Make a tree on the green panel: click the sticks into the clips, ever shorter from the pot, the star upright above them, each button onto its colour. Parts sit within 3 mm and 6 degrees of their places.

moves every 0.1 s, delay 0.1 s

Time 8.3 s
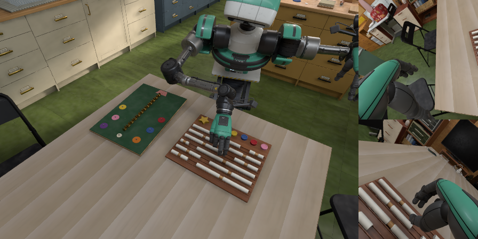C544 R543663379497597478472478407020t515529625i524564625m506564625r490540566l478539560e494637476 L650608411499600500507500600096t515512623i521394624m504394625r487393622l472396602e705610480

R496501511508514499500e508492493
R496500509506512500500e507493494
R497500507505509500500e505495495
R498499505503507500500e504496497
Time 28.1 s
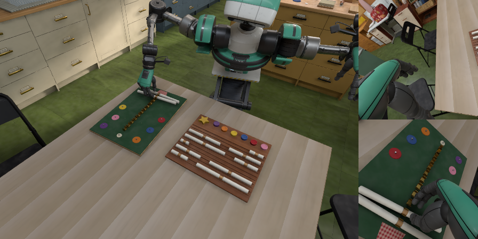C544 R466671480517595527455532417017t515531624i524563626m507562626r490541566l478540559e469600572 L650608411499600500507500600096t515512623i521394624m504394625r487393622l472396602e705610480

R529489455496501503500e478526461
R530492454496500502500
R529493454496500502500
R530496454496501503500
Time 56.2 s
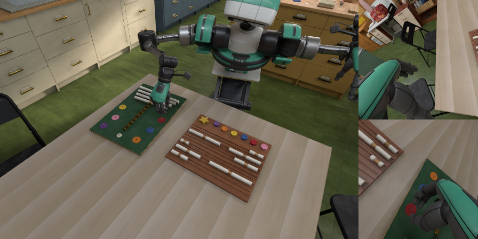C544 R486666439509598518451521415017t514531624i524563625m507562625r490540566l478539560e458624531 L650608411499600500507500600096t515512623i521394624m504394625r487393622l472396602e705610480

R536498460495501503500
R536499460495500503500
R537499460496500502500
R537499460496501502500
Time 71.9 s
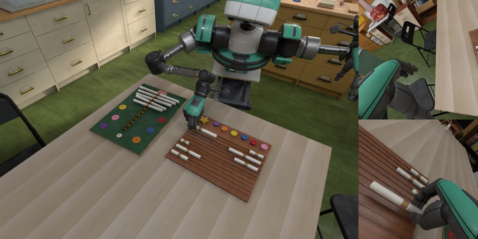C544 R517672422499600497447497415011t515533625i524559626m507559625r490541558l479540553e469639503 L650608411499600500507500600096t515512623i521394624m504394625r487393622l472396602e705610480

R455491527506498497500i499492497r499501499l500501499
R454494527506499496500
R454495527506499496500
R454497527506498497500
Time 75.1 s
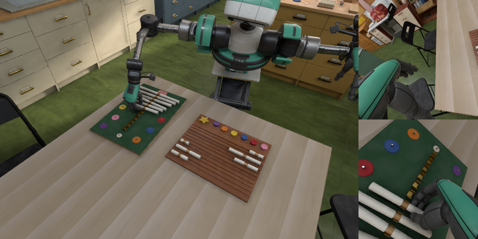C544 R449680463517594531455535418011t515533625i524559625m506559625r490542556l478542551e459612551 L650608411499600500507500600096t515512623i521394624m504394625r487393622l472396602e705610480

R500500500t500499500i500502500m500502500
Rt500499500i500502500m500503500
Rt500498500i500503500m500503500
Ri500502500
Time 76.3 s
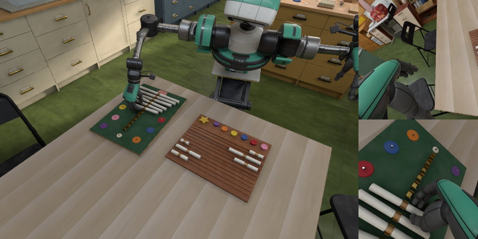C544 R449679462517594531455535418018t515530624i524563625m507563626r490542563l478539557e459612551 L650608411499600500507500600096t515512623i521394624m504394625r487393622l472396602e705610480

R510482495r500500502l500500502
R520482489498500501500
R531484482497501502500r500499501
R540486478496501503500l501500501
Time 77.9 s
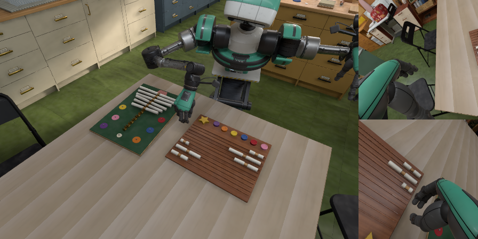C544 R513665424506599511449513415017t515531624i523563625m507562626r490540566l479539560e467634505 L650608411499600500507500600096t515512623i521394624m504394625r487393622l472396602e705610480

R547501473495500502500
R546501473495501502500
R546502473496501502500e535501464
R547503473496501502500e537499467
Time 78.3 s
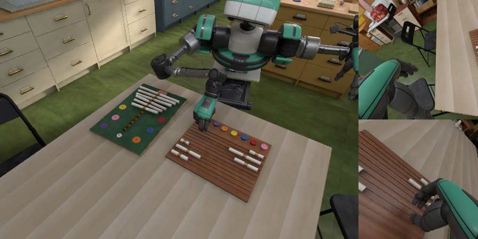C544 R533666412502600505448505415017t515531624i523563625m507562626r490540566l479539560e480638487 L650608411499600500507500600096t515512623i521394624m504394625r487393622l472396602e705610480

R547504473495501502500e540499470
R546506474495501503500e541499474
R544507475495500503500e541498477
R539508478496500502500e537499482
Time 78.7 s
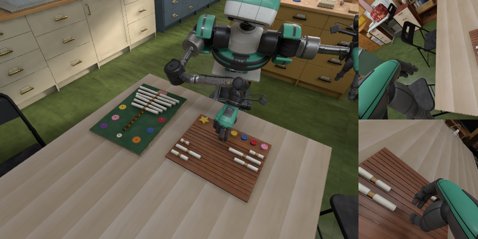C544 R552668400498600499447498415017t515531624i523563625m507562626r490540566l479539560e497637474 L650608411499600500507500600096t515512623i521394624m504394625r487393622l472396602e705610480

R531509481496501501500e531500488
R522509487496501501500
R512508493497500501500
R505507497498500501500
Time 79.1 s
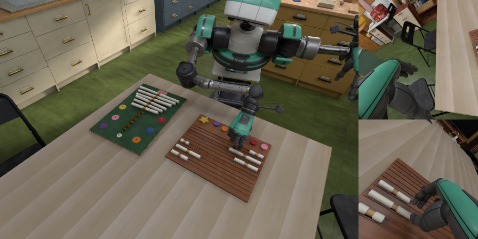C544 R565672393496600494446493416017t515531624i523563625m507562626r490540566l479539560e511637468 L650608411499600500507500600096t515512623i521394624m504394625r487393622l472396602e705610480

hold
R500501500
hold
hold
R500508499t500499500i500502500m500502500
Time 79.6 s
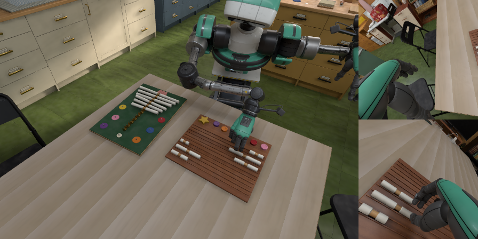C544 R565673392495600493446491416017t515531624i523563625m507562626r490540566l479539560e513637468 L650608411499600500507500600096t515512623i521394624m504394625r487393622l472396602e705610480

R500516497
R500519498
R500517500t500499500
R500513500
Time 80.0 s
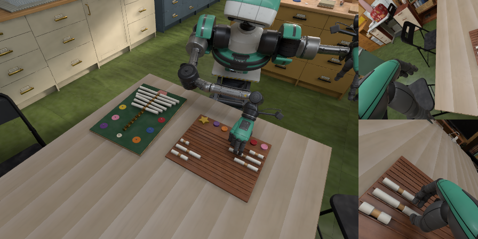C544 R565679391495600493447491416020t515530624i523564625m507564626r490540566l479539560e513640468 L650608411499600500507500600096t515512623i521394624m504394625r487393622l472396602e705610480

R499509500
R500505501
R500502501
hold
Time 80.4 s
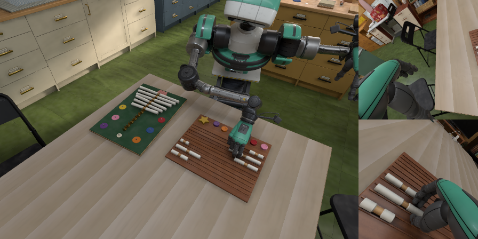C544 R565683391495600493447491416020t515530624i524565625m507564626r490540566l479539560e514641469 L650608411499600500507500600096t515512623i521394624m504394625r487393622l472396602e705610480

hold
Rt500504500i500495500m500494500
hold
Rt500504500i500495500m500494500
Rt500505500i500494500m500499500
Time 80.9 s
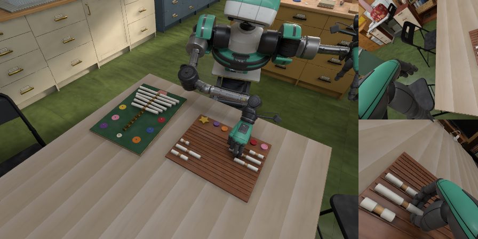C544 R565683392495600493447491416014t515531625i524561626m507560626r490540566l479539560e514642469 L650608411499600500507500600096t515512623i521394624m504394625r487393622l472396602e705610480

Rt500506500i500499500
Rt501504499i500498499m499497499
Rt501509497i499496498m499494498r500500498l500500499
Rt501514495i499493497m499491496r500500497l500500497
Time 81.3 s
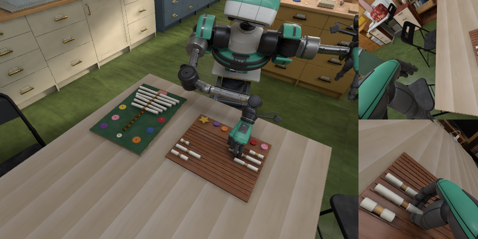C544 R565683392495600493447491416013t515532625i524560626m506560626r490540566l479539560e514641469 L650608411499600500507500600096t515512623i521394624m504394625r487393622l472396602e705610480

R500500500t502515495i499492497l501500497
R500497500t502515495m500492496r500500497
R500492500m500492497r500500497l501501497
R500486500t501515495i498493498
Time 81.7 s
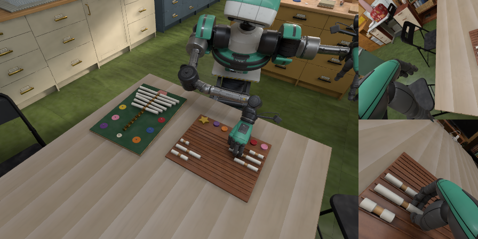C544 R565682391495600493447491416011t515533624i524558625m506558625r490540562l479539557e514641469 L650608411499600500507500600096t515512623i521394624m504394625r487393622l472396602e705610480

R496483503500500499500r500500497l500500498e494491499
R490481506501500499500r500501497l500500498
R479481511502499499500
R468484517504499498500
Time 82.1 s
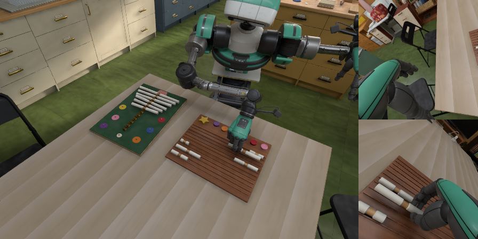C544 R563675393496600493447492416011t515533624i523559625m507558626r490541559l479540553e511638469 L650608411499600500507500600096t515512623i521394624m504394625r487393622l472396602e705610480

R459487521504499497500r500501498l500501498
R454489524504499498500e457499521
R452491525505499498500e456497525
R452492525505499498500r500501499l500501499e459497529
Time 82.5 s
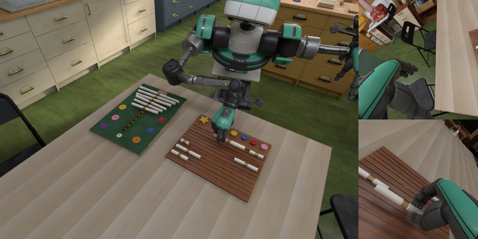C544 R545670402500600499448499415011t515533624i523559625m507558626r490542557l478541551e495638476 L650608411499600500507500600096t515512623i521394624m504394625r487393622l472396602e705610480

R452494526504499498500e461498532
R452496526504499498500e463497535
R451498526505499497500e466496537
R451497525505499497500e469492540
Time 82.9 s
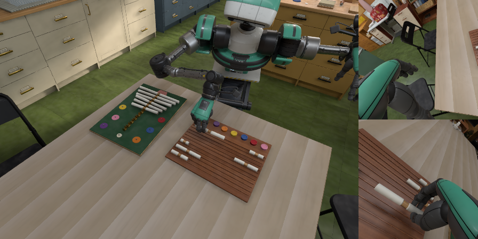C544 R525668413503600504449505414011t515533624i523559625m507558626r490543556l478542551e478637489 L650608411499600500507500600096t515512623i521394624m504394625r487393622l472396602e705610480

R452498526505499498500
R452498526504499498500
R452500526504499498500
R452500525504499498500
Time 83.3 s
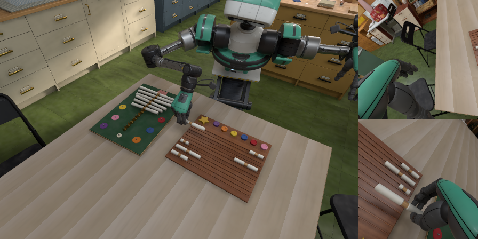C544 R505667425507599511451513414011t515533624i523559625m507558626r490543556l478542551e466634507 L650608411499600500507500600096t515512623i521394624m504394625r487393622l472396602e705610480

R453500525505499498500
R453500525505499497500
R452501525504500497500
R452502525504500498500
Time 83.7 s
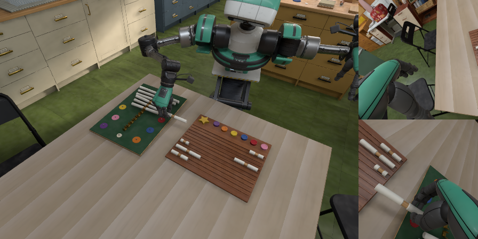C544 R485667436510598517453520414011t515533624i523559625m507558626r490543556l478542551e459628525 L650608411499600500507500600096t515512623i521394624m504394625r487393622l472396602e705610480

R452503526504499498500
R452504525504499498500
R453505524504499498500
R455507524504499498500
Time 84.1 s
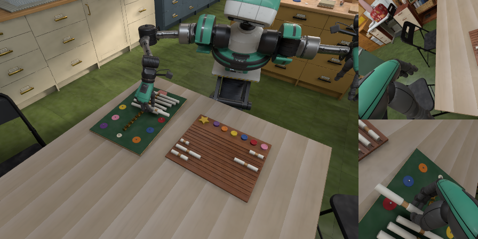C544 R465669447513596523454526415011t515533624i523559625m507558626r490543556l478542551e458620540 L650608411499600500507500600096t515512623i521394624m504394625r487393622l472396602e705610480

R460508521504499498500
R467509517503500498500
R477509512503500498500
R487508507
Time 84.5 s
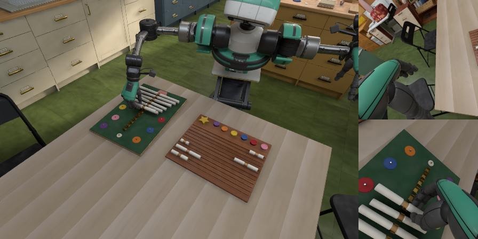C544 R449672456516595528456533416011t515533624i523559625m507558626r490543556l478542551e458616547 L650608411499600500507500600096t515512623i521394624m504394625r487393622l472396602e705610480

R494506503501499500500
hold
hold
hold
R500504500501500500500
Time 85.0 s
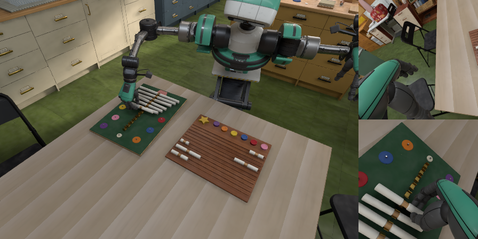C544 R446674457516594530457534416011t515533624i523559625m507558626r490543556l478542551e458615547 L650608411499600500507500600096t515512623i521394624m504394625r487393622l472396602e705610480

R500509500
R500511500
R500510499
R501509500
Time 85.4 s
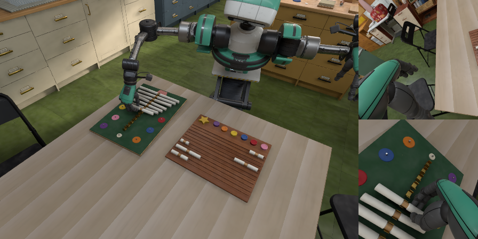C544 R446678457516594531457535417011t515533624i523559625m507558626r490543556l478542551e458616546 L650608411499600500507500600096t515512623i521394624m504394625r487393622l472396602e705610480

R501507500
R500504500t500514495
hold
hold
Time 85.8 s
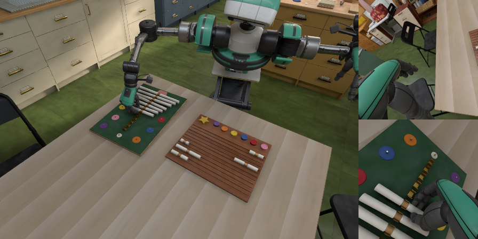C544 R446681457516594531457535417011t515533624i523558625m507558626r490543556l478542551e458617546 L650608411499600500507500600096t515512623i521394624m504394625r487393622l472396602e705610480

hold
R500499501500499499500t500507498i500497499m500496498
Rt501500500i500501500m500499500
R500500500500500500500t500499500m500501500
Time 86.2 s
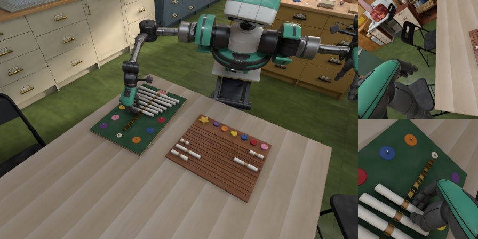C544 R446681457517594531458535416011t515532624i524559625m507558626r490543556l478542551e458617546 L650608411499600500507500600096t515512623i521394624m504394625r487393622l472396602e705610480

Rt500499500i500501500m500502500
Rt499498500i500502500m500503500
hold
Rm500501500
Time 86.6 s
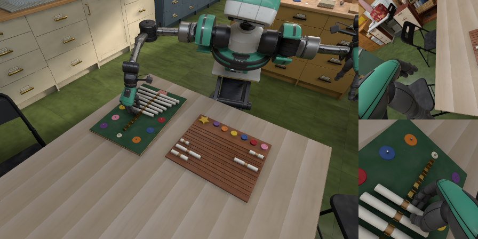C544 R447681457517594531458535416016t515530624i524561626m507561626r490543556l478542551e458617546 L650608411499600500507500600096t515512623i521394624m504394625r487393622l472396602e705610480

Rt500500499i500502500m500502500r500499502l500499501
R500498500t500501500i500501500m500502499r500497503l501497503
R500496500r500498506l501498505
R500493500t501501501m499500500r500499504
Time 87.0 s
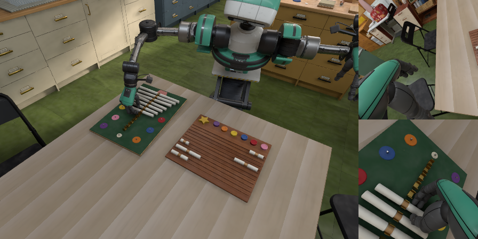C544 R447680457517594531458535416018t514530624i524563626m507563625r490540558l478539553e458617546 L650608411499600500507500600096t515512623i521394624m504394625r487393622l472396602e705610480

R500489500r500500503l500500502
R502485498r500500502l500501503
R506481495498500501500r500500502
R514480487496501502500r500500502l500500503
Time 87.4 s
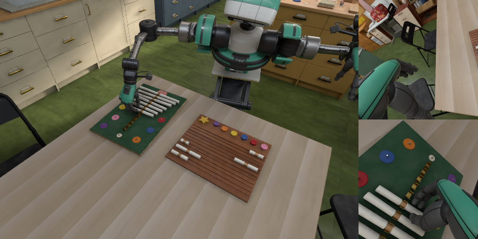C544 R447675456517594530458535416017t515531625i524563626m506563626r490540563l478540557e458617546 L650608411499600500507500600096t515512623i521394624m504394625r487393622l472396602e705610480

R523480479495502503500r500500502
R531484471495501503500r500500502
R535488467495501504500e499514473
R536491465494502504500e500514470
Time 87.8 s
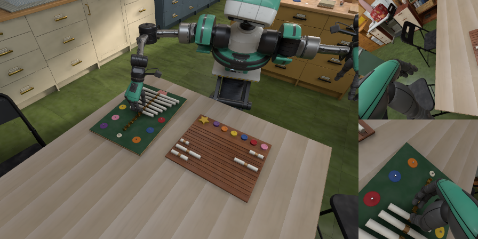C544 R457668446513596523455526415017t515531625i524563626m506563626r490540565l478539559e458619542 L650608411499600500507500600096t515512623i521394624m504394625r487393622l472396602e705610480

R537493465494502503500e501513469
R537497465494501503500e504517464
R537497465494501504500e506516464
R537499465494501503500
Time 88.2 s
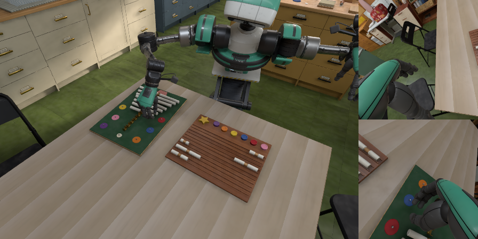C544 R473666430508599514452517414017t515531625i524563626m506563626r490540566l478539559e458625528 L650608411499600500507500600096t515512623i521394624m504394625r487393622l472396602e705610480

R537500465494501503500
R537502465494502503500
R537503465494502504500
R536505465494501504500
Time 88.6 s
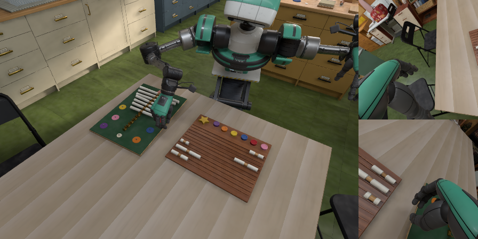C544 R488666415504600506449507414017t515531625i524563626m506563626r490540566l478539559e463632512 L650608411499600500507500600096t515512623i521394624m504394625r487393622l472396602e705610480

R535507467494501504500
R531509471494501503500
R525511477494501503500
R516511485494501503500
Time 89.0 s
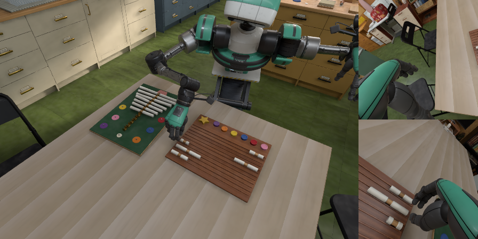C544 R502670401498600498448497415017t515531625i524563626m506563626r490540566l478539559e472637497 L650608411499600500507500600096t515512623i521394624m504394625r487393622l472396602e705610480

R509510492496501502500e505503495
R504507497497501501500
hold
hold
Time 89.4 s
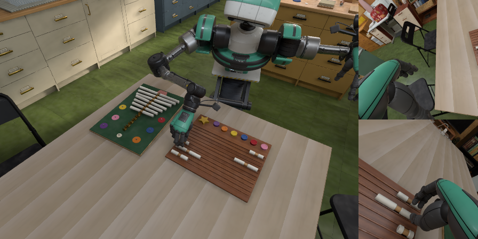C544 R505673397495600493447491416017t515531625i524563626m506563626r490540566l478539559e475639494 L650608411499600500507500600096t515512623i521394624m504394625r487393622l472396602e705610480

hold
hold
R499508500t500498500i500502500m500501500
R499517499
R499520499
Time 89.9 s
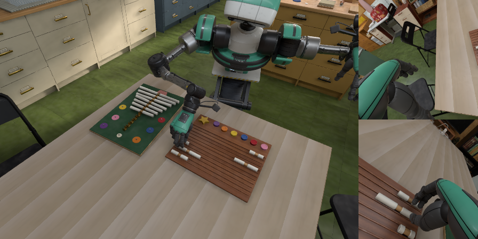C544 R505676397495600493447491416018t515530625i524563626m506563626r490540566l478539559e475639494 L650608411499600500507500600096t515512623i521394624m504394625r487393622l472396602e705610480

R500517500
R500513500
R500510501
R500505501
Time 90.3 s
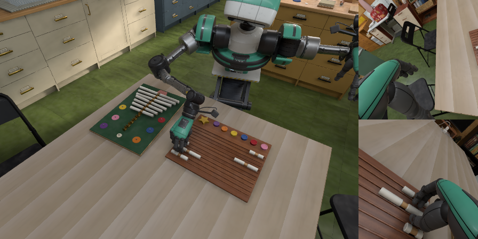C544 R505683397495600493447491416020t515529625i524564626m506564626r490540566l478539559e476642495 L650608411499600500507500600096t515512623i521394624m504394625r487393622l472396602e705610480

hold
R500502500501500500500
Rm501501500
hold
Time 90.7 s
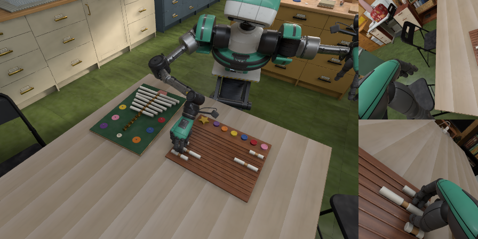C544 R505683397495600493447491416020t515529625i524564626m506563625r490540566l478539559e476643495 L650608411499600500507500600096t515512623i521394624m504394625r487393622l472396602e705610480

Rt500504500i500497500m500497500
Rt500506500i500494500m500495500
Rm500495500
Rt500507500i500494500m500495500
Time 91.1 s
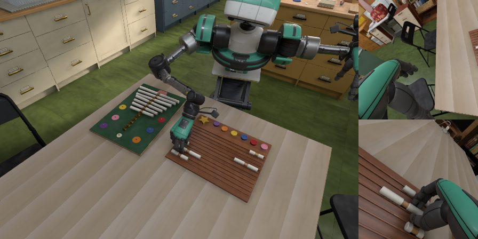C544 R505683397495600493447492416015t515531625i524561626m506560626r490540566l478539559e476642495 L650608411499600500507500600096t515512623i521394624m504394625r487393622l472396602e705610480

Rt500508499i500499500m500499500
Rt500506498i500497499m500498499
Rt501512496i499495498m500496498r500500499l501500499
Rt502516494i498492497m499493496r500500497l501500497
Rt502518494i498492497m499492496
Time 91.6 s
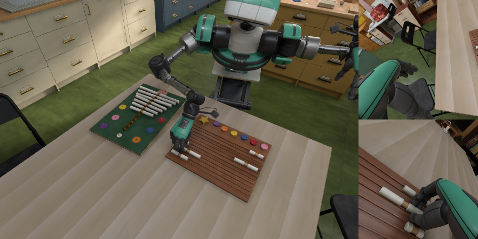C544 R505683397496600493447492416012t515532625i524559626m507559626r490540565l479539559e476642495 L650608411499600500507500600096t515512623i521394624m504394625r487393622l472396602e705610480

R499499500r500500497
R499495500m500493497r500500497l500500498
R499489500l501501498
R499484501r500500497l501501498
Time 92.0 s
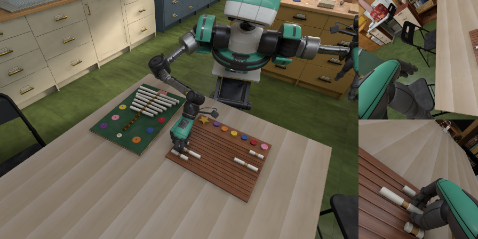C544 R505682397495600493447492416011t515533625i523559625m506559625r490540562l479539556e476642495 L650608411499600500507500600096t515512623i521394624m504394625r487393622l472396602e705610480

R495480505501500499500r500500497l500501498
R488478510503499498500e490487507
R477479519505499497500r499501498l500500498e483485516
R467481527506498497500e479486526
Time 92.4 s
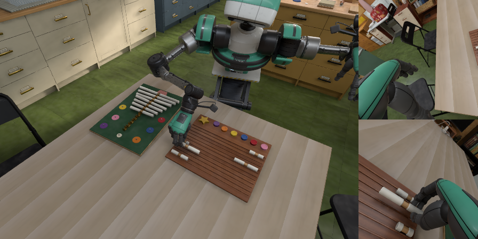C544 R503675399497600495447494415011t515533625i523559625m507559625r491540558l479541553e474639496 L650608411499600500507500600096t515512623i521394624m504394625r487393622l472396602e705610480

R461486533507498496500l500501498e477487534
R457489536507498496500r500501499
R456493537507499496500
R456495537506499496500
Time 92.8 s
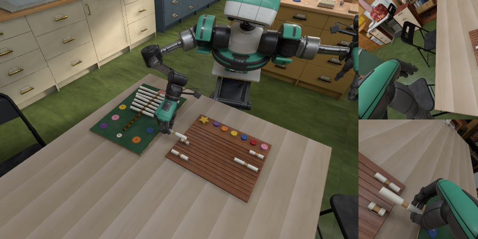C544 R487668413502600504449504414011t515533625i523559625m507559625r490541557l478541551e465633509 L650608411499600500507500600096t515512623i521394624m504394625r487393622l472396602e705610480

R456498537507498496500r500502499
R455500537507498496500
R455501537507499496500
R456503536506499496500
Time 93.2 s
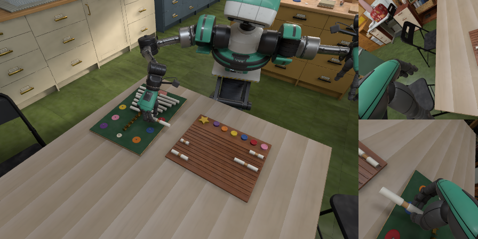C544 R469667429508599514451516414011t515533625i523559625m507559625r490543556l478542551e459627526 L650608411499600500507500600096t515512623i521394624m504394625r487393622l472396602e705610480

R457506535507499496500
R460508533507498496500
R467510528506498496500
R474511521505499497500
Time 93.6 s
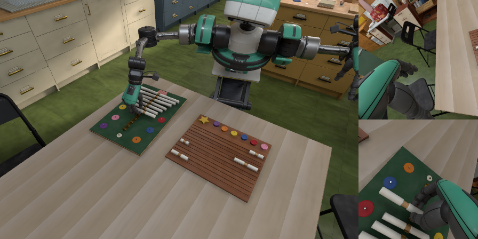C544 R451669444513596523455527415011t515533625i523559625m507559625r490543556l478542551e458621539 L650608411499600500507500600096t515512623i521394624m504394625r487393622l472396602e705610480

R484511513505500498500
R492510506504500499500
R498506502
hold
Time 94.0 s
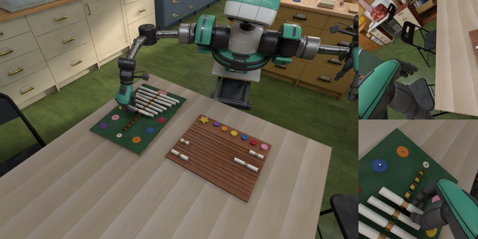C544 R443674451517594530456534417011t515533625i523559625m507559625r490543556l478542551e458620541 L650608411499600500507500600096t515512623i521394624m504394625r487393622l472396602e705610480

hold
hold
hold
R499504500500500499500
R499508499
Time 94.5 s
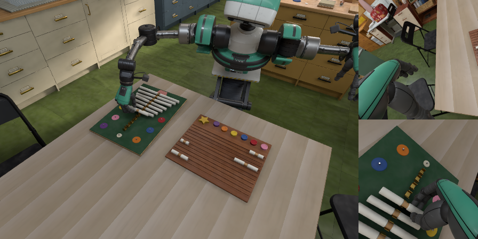C544 R443674451516594530456534417011t515533625i523559625m507559625r490543556l478542551e458620541 L650608411499600500507500600096t515512623i521394624m504394625r487393622l472396602e705610480

R500510499500500499500
R500510499
R500509500
R500508501
